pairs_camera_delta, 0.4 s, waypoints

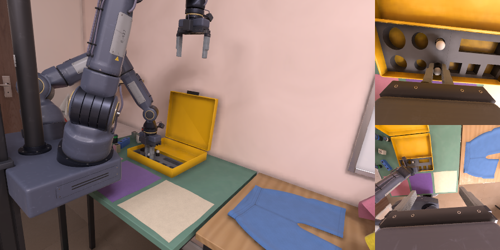R 15 -269 835, -8 96 27, 79 22 -56, 110. L -191 158 1105, -8 96 27, 79 22 -56, 19. Base. Camera 502, 8 -96 -27

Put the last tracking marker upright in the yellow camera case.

R: position x=+0 y=+0 z=+0 | L: position x=+0 y=+0 z=+0 rotation rx=-0.2 ry=+0.0 rz=-0.1 grip=+15 | base forward=+0 left=+0 turn_left=+0.0
